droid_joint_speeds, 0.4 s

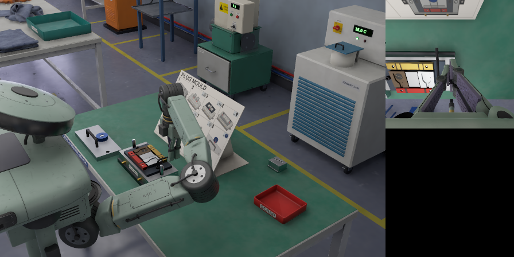R joints 35 108 -68 104 -66 106 77, 634 161 114, 0 0 -100, 0 -100 0, 0. Torso joints 506. Base. Camera -38 -960 984, 48 72 -50, 83 -56 0

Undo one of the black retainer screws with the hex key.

[0.01, -0.03, -0.04, 0.05, -0.03, -0.04, 0.02, 1.00, 0.000, 0.000, 0.000, 0.000]
